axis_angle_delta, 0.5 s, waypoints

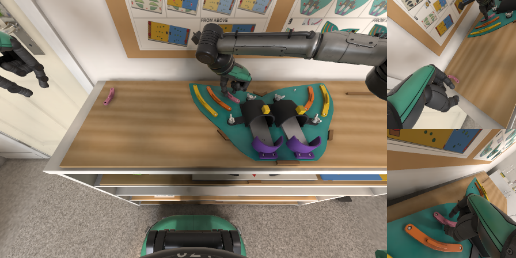R 576 -134 38, 1 -5 -100, 43 -90 5, 9, tips 15 30 124, 15 65 125, 7 43 71, -10 41 64, -22 39 57. L 423 344 186, 0 1 -100, -85 52 1, 8, tips 15 -30 124, 16 -63 126, 7 -44 74, -10 -40 66, -21 -39 60. Base. Head 0 43. Camera 173 0 384, 57 0 -82, 0 -100 0

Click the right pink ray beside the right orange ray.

right position: -0.2 1.7 9.5; rotation: 0.12 -0.01 0.99 9.3; gripper: 0.8; thumb: 0.0 0.1 0.0; index: 0.0 -0.1 0.0; middle: 0.0 0.0 0.3; ring: 0.0 0.0 0.1; little: 0.0 0.0 0.2
left position: 0.0 0.0 0.0; gripper: 0.7; thumb: 0.0 0.0 0.0; index: 0.0 0.0 0.0; middle: 0.0 0.0 -0.1; ring: 0.0 0.0 0.0; little: 0.0 0.0 -0.1
base: 0.0 0.0 0.0
head: 0.0 -0.1
